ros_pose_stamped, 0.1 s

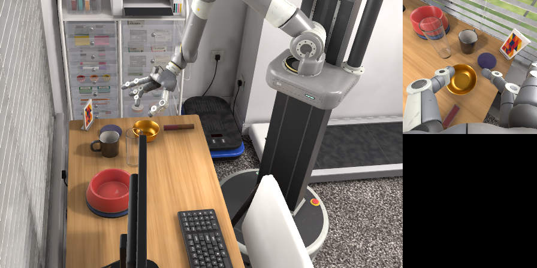R 379 -489 140, 75 -16 -64, -21 -98 0, 60, tips 0 -47 176, 30 124 157, 0 37 178, -30 122 160. Camera 1618 500 1310, -67 -39 -63, -56 82 9
pose: {position: {x: 0.3791, y: -0.4887, z: 0.1400}, orientation: {x: 0.901, y: -0.095, z: 0.422, w: 0.043}}
gripper: {position: 0.0601}
thumb: {thumb_x: 0.0000, thumb_y: -0.0468, thumb_z: 0.1758}
index: {index_x: 0.0303, index_y: 0.1240, index_z: 0.1575}
middle: {middle_x: 0.0000, middle_y: 0.0366, middle_z: 0.1775}
ring: {ring_x: -0.0303, ring_y: 0.1216, ring_z: 0.1597}

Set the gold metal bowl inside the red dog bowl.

pose: {position: {x: 0.3669, y: -0.5048, z: 0.1091}, orientation: {x: 0.901, y: -0.097, z: 0.421, w: 0.045}}
gripper: {position: 0.0598}
thumb: {thumb_x: 0.0000, thumb_y: -0.0425, thumb_z: 0.1760}
index: {index_x: 0.0303, index_y: 0.1255, index_z: 0.1569}
middle: {middle_x: 0.0000, middle_y: 0.0401, middle_z: 0.1782}
ring: {ring_x: -0.0303, ring_y: 0.1247, ring_z: 0.1573}
